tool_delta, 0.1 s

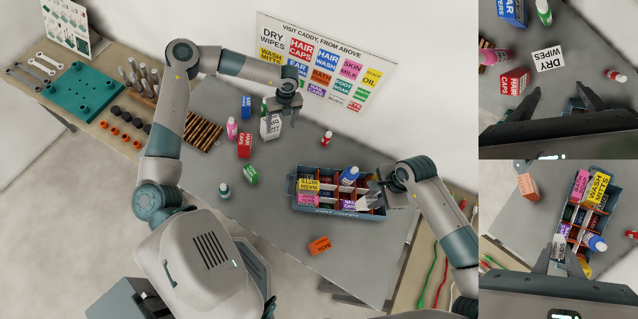R 427 882 258, -1 100 0, -2 0 100, 32. L 143 918 586, 2 100 -8, 98 0 22, 91. Base. Camera 1890, -3 90 43, 100 3 0

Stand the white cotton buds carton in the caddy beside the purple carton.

R466508526500499517497 L553488501499507491500 B500500500
